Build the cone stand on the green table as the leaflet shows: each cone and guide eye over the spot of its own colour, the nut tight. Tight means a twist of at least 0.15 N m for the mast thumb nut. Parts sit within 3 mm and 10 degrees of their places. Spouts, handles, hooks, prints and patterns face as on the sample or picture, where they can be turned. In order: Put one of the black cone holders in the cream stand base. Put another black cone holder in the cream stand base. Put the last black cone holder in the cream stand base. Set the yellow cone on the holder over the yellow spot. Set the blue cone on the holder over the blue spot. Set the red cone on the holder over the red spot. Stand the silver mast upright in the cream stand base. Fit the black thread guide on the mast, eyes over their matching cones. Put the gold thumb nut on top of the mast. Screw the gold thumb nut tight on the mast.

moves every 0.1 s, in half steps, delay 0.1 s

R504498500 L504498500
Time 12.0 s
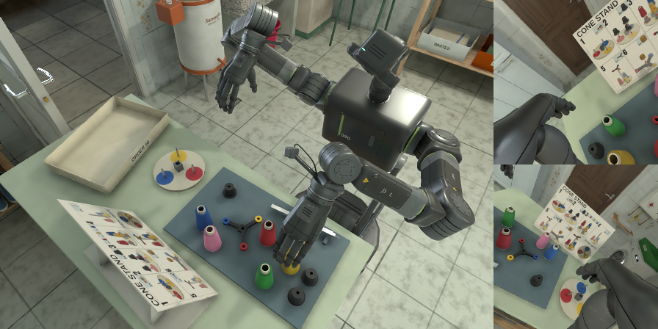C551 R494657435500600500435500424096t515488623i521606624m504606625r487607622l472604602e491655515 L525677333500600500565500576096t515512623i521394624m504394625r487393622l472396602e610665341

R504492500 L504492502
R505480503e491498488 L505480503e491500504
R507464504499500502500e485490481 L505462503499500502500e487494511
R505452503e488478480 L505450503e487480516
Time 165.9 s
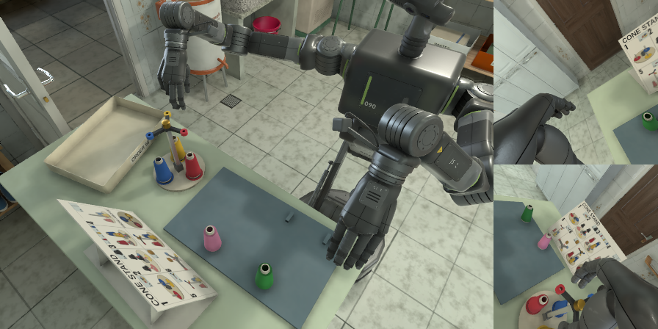C551 R451657437501600500483500401060t515509624i524584625m506584625r490540566l479539559e490654510 L545642319500600500556500583096t515512623i521394624m504394625r487393622l472396602e620642348

hold
hold
hold
hold
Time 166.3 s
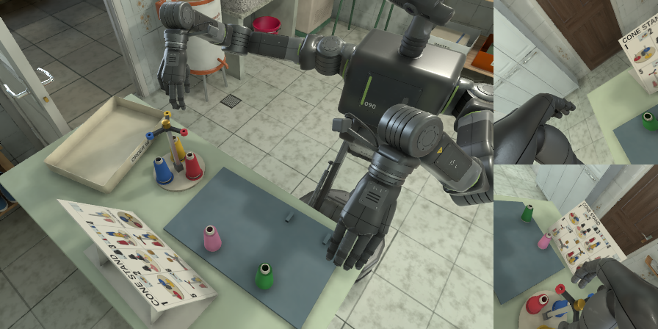C551 R451657437501600500483500401060t515509624i524584625m506584625r490540566l479539559e490654510 L545642319500600500556500583096t515512623i521394624m504394625r487393622l472396602e620642348

hold
hold
hold
hold
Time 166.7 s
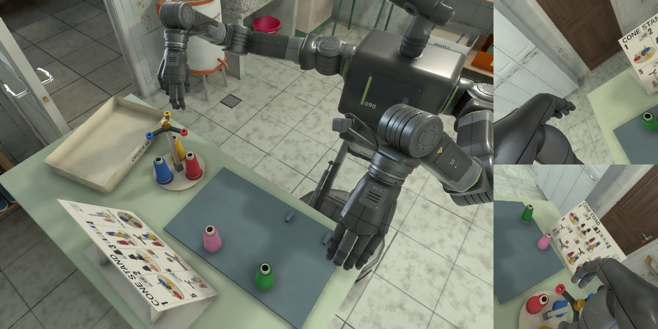C551 R451657437501600500483500401060t515509624i524584625m506584625r490540566l479539559e490654510 L545642319500600500556500583096t515512623i521394624m504394625r487393622l472396602e620642348

done
